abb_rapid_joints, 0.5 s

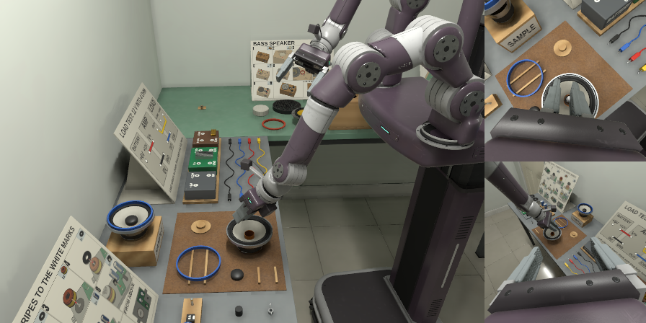R joints 6 -17 30 143 119 43 8, 369 -86 380, 65 54 -54, 73 -64 23, 94. L joints 5 38 54 65 104 23 19, 558 145 104, 47 -34 -81, -78 -59 -21, 21. Torso joints 817. Base. Camera 648 960 788, -10 -84 -53, -99 13 -2
T_ROB_R: MoveAbsJ [5.7,-16.8,30.0,143.3,118.8,43.0,8.3], vmax, fine, tool0;
T_ROB_R: g_MoveTo 94.0;
T_ROB_L: MoveAbsJ [4.7,37.7,54.4,64.8,103.7,22.7,19.3], vmax, fine, tool0;
T_ROB_L: g_MoveTo 21.1;
Set_torso [816.6];
Set_base [0.0,0.0,0.0];

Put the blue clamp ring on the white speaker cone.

T_ROB_R: MoveAbsJ [5.8,-16.9,29.9,143.5,118.6,43.0,8.3], vmax, fine, tool0;
T_ROB_L: MoveAbsJ [3.7,73.4,4.9,67.7,59.7,20.4,84.2], vmax, fine, tool0;
T_ROB_L: g_MoveTo 20.6;
